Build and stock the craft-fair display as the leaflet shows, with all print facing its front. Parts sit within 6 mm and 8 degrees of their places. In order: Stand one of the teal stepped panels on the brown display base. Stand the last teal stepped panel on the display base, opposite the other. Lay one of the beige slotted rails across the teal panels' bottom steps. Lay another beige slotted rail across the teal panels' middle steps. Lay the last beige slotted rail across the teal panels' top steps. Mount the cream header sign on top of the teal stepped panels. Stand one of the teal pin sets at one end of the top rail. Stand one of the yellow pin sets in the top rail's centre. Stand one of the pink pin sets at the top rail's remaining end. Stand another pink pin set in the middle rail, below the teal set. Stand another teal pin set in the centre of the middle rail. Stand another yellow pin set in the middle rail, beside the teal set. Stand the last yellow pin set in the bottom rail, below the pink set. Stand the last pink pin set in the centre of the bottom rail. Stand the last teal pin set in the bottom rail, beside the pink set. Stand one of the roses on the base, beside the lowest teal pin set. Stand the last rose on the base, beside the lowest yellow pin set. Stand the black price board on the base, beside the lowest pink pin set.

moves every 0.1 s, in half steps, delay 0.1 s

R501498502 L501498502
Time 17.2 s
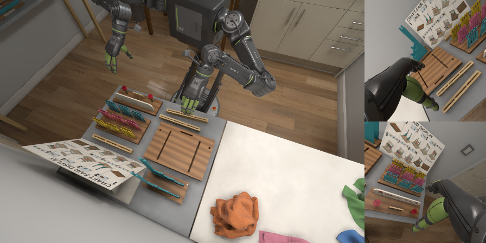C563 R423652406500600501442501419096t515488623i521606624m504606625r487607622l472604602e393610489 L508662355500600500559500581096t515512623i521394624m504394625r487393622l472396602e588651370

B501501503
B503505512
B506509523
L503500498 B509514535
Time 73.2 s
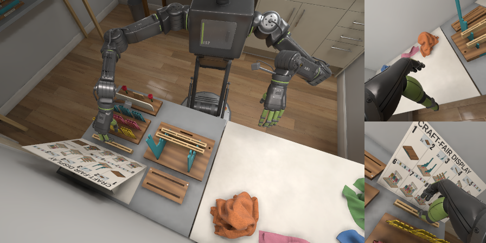C563 R416681322499600497463497407030t515524624i524569626m506569625r490541566l479539560e419632423 L584661340500600500521500598096t515512623i521394624m504394625r487393622l472396602e652651386

R450584510
R458582512
R470568512e508524497
R479546508e507514493
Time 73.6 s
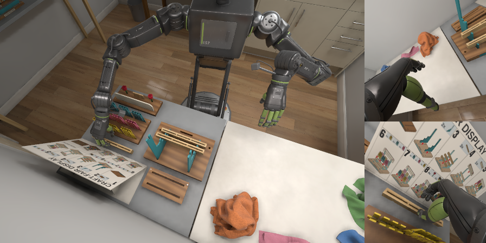C563 R404700323499600497463496407030t515524624i524569626m506569625r490541566l479539560e420640423 L584661340500600501521499598096t515512623i521394624m504394625r487393622l472396602e652652386

R489522505498502501500
hold
hold
hold
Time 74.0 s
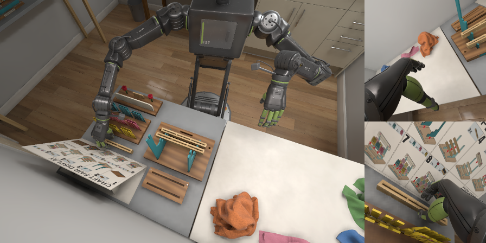C563 R401707324499600496463496407030t515524624i524569626m506569625r490541566l479539560e421642422 L584662340500600501521499598096t515512623i521394624m504394625r487393622l472396602e652651386

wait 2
R504496502
hold
R503496501
hold
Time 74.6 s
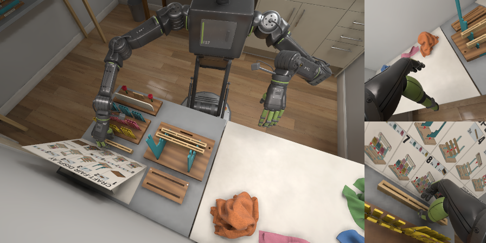C563 R401707324498600496462496407030t515524624i524569626m506569625r490541566l479539560e421641423 L584661340500600501521499598096t515512623i521394624m504394625r487393622l472396602e652651386

hold
R501512502500498500500
R501528502
R502534503498498501500
R503526501
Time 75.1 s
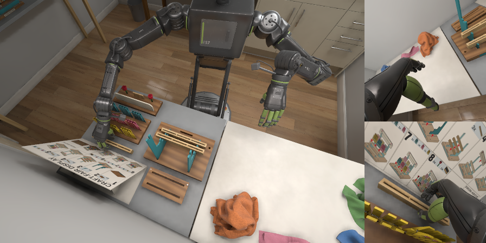C563 R401709324499600496463496407030t515524624i524569626m506569625r490541566l479539560e422643422 L584661340500600501521499598096t515512623i521394624m504394625r487393622l472396602e652651386

R501514502
R501502502
hold
Rt500505500i500493500m500495500
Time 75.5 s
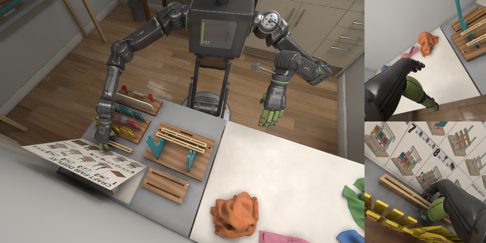C563 R401714324498600495464495407030t515524624i524569626m506569625r490541566l479539560e422645421 L584662340500600501521499598096t515512623i521394624m504394625r487393622l472396602e652651386

hold
Rt500505500i500493500m500495500
Rt500505500i500493499m500495500
Rt500504500i500493499m500495500
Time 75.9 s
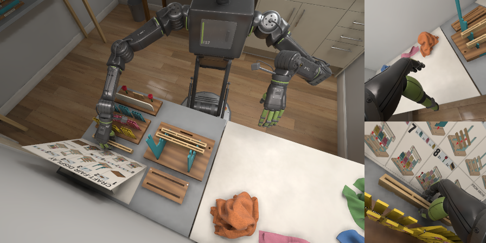C563 R401714324498600495464495407020t515529624i524563626m506565625r490541566l479539560e422645421 L584662340500600501521499598096t515512623i521394624m504394625r487393622l472396602e652651386

Rt500499500i500498499m500495500
Rt500503499i499498499m500499499
Rt501508498i499496499m500499499r500500499l500500499
Rt501514496i499495498m500498498r500500497l500500497
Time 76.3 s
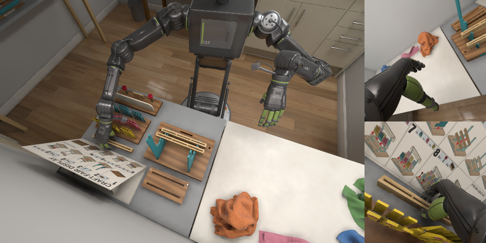C563 R401714324498600495464495407017t515528625i524561625m506561625r490541566l479539560e422645421 L584662340500600501521499598096t515512623i521394624m504394625r487393622l472396602e652651386

Rt502514496i499493498m500495498l501500497
Rr500500497
Rr500500497l501501497
hold
Rr500500497
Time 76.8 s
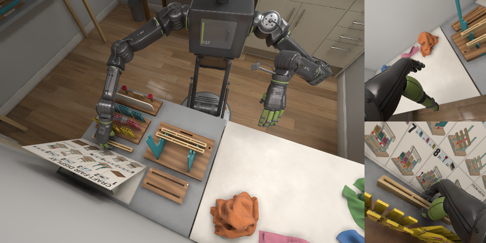C563 R401714324498600495464495407015t515531624i524561626m506562625r490540563l479539557e422645421 L584662340500600501521499598096t515512623i521394624m504394625r487393622l472396602e652651386

Rr500500497l500500498
R501492502
R508474502r500501497l500500498
R516452499
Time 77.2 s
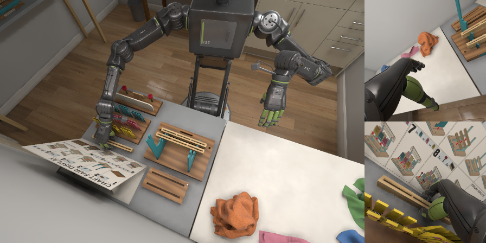C563 R402713324498600495464495407015t515531624i524561626m506562625r490540559l479540553e422645421 L584662340500600501521499598096t515512623i521394624m504394625r487393622l472396602e652651386

R529428498
R543412497r499501499l500501499
R551406499e489460509
R559408504e491460508
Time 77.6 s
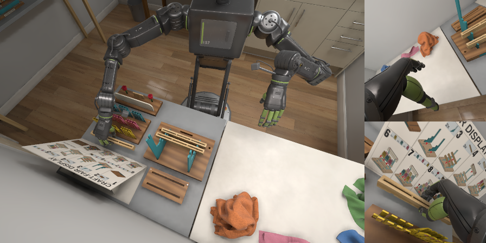C563 R409697323498600495464495407015t515531624i524561626m506562625r490542557l479540552e420639424 L584661340500600501521499598096t515512623i521394624m504394625r487393622l472396602e652651386

R564414508r500501499l500501499
R568418512
R572422514
R578428515
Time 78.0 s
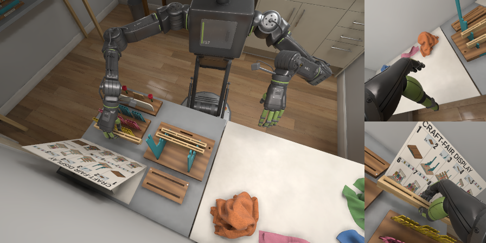C563 R423679325498600495464494407015t515531624i524561626m506562625r490543556l478542551e418632426 L584662340500600501521499598096t515512623i521394624m504394625r487393622l472396602e652651386

R583434517
R586438517e506474482
R589444515e511476477
R594450515e518476468
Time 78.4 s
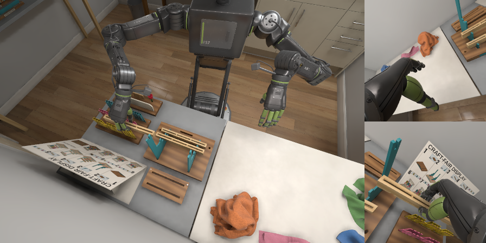C563 R441665328498600495464494407015t515531624i524561626m506562625r490543556l478542551e418627424 L584662340500600501521499598096t515512623i521394624m504394625r487393622l472396602e652651386

R597458513
R600468509
R602482498
R602496486
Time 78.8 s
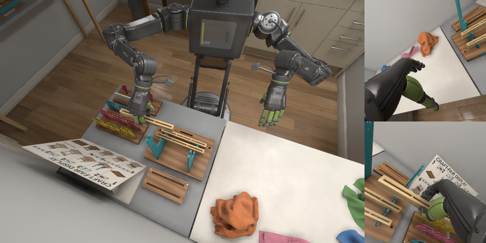C563 R460658330497600495464494407015t515531624i524561626m506562625r490543556l478542551e423623416 L584661340500600501521499598096t515512623i521394624m504394625r487393622l472396602e652652386

R595514471
R584528457e562502433
R567542444
R549552434
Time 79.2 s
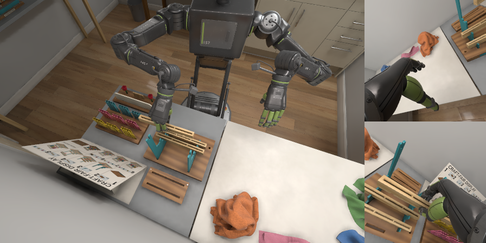C563 R483662322497600495464495407015t515531624i524561626m506562625r490543556l478542551e435623402 L584661340500600501521499598096t515512623i521394624m504394625r487393622l472396602e652651386

R533558432
R519554436
R510546459
R501536483
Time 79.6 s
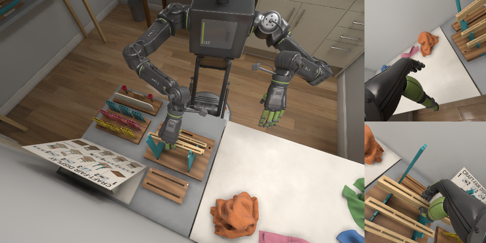C563 R490673309497600496464495407015t515531624i524561626m506562625r490543556l478542551e448628392 L584662340500600501521499598096t515512623i521394624m504394625r487393622l472396602e652651386

R496518498
hold
hold
hold
